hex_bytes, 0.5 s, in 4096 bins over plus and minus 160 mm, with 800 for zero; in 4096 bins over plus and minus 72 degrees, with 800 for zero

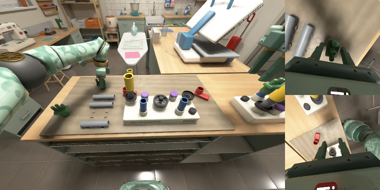R 376 173 261, -1 100 -8, -16 -8 -98, 38. L -254 374 461, -25 97 -7, -29 0 96, 55. Base. Camera 428, 0 72 69, 100 0 0

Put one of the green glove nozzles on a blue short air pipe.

800800800800800800A6D7EF8008427FE80180DB54800800800
